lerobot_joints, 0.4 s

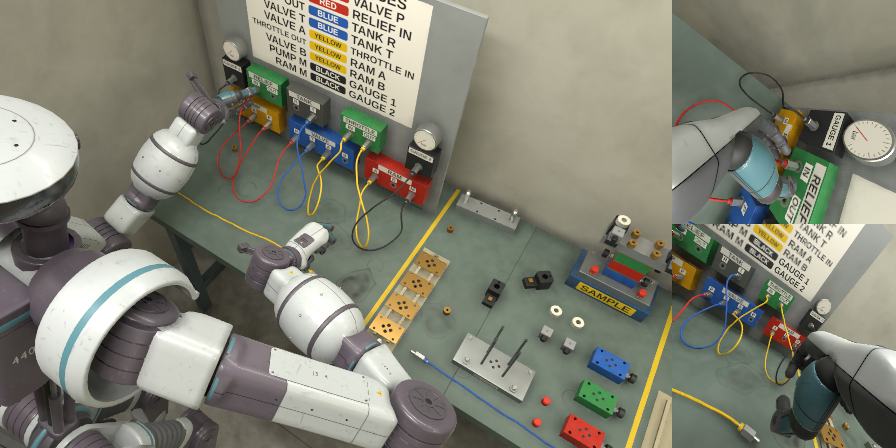R joints 66 65 -80 142 -3 -83 91, 542 -211 926, 35 -4 -94, 93 -12 35, 19, tips 24 31 133, 25 86 135, 9 55 93. L joints 42 12 -9 110 -5 -80 160, 831 247 1019, 97 -20 -13, -1 -55 83, 37, tips 21 -29 153, 34 -87 154, 9 -87 154. Torso joints 499. Base. Camera -68 -651 2067, 50 32 -80, 56 -83 2
{"right_j1.pos": 66.1, "right_j2.pos": 64.6, "right_j3.pos": -80.0, "right_j4.pos": 141.8, "right_j5.pos": -3.0, "right_j6.pos": -83.0, "right_j7.pos": 90.6, "right_grip.pos": 16, "right_thumb_x.pos": 24.1, "right_thumb_y.pos": 30.6, "right_thumb_z.pos": 133.5, "right_index_x.pos": 25.5, "right_index_y.pos": 85.6, "right_index_z.pos": 135.5, "right_middle_x.pos": 8.7, "right_middle_y.pos": 54.5, "right_middle_z.pos": 92.6, "left_j1.pos": 41.7, "left_j2.pos": 11.5, "left_j3.pos": -9.2, "left_j4.pos": 110.5, "left_j5.pos": -4.7, "left_j6.pos": -80.3, "left_j7.pos": 159.6, "left_grip.pos": 31, "left_thumb_x.pos": 21.2, "left_thumb_y.pos": -29.2, "left_thumb_z.pos": 153.5, "left_index_x.pos": 33.7, "left_index_y.pos": -86.9, "left_index_z.pos": 154.5, "left_middle_x.pos": 9.3, "left_middle_y.pos": -87.2, "left_middle_z.pos": 154.3, "t1.pos": 499.4, "forward.pos": 0.0, "left.pos": 0.0, "turn_left.pos": 0.0}

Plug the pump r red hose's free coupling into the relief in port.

{"right_j1.pos": 66.2, "right_j2.pos": 64.6, "right_j3.pos": -80.0, "right_j4.pos": 141.8, "right_j5.pos": -2.9, "right_j6.pos": -83.0, "right_j7.pos": 90.6, "right_grip.pos": 16, "right_thumb_x.pos": 24.1, "right_thumb_y.pos": 30.5, "right_thumb_z.pos": 133.4, "right_index_x.pos": 25.5, "right_index_y.pos": 85.6, "right_index_z.pos": 135.4, "right_middle_x.pos": 8.8, "right_middle_y.pos": 54.6, "right_middle_z.pos": 92.3, "left_j1.pos": 41.7, "left_j2.pos": 11.5, "left_j3.pos": -9.2, "left_j4.pos": 110.5, "left_j5.pos": -4.6, "left_j6.pos": -80.4, "left_j7.pos": 159.6, "left_grip.pos": 20, "left_thumb_x.pos": 21.4, "left_thumb_y.pos": -37.3, "left_thumb_z.pos": 153.5, "left_index_x.pos": 33.7, "left_index_y.pos": -79.3, "left_index_z.pos": 154.5, "left_middle_x.pos": 9.3, "left_middle_y.pos": -79.6, "left_middle_z.pos": 154.3, "t1.pos": 499.4, "forward.pos": 0.0, "left.pos": 0.0, "turn_left.pos": 0.0}
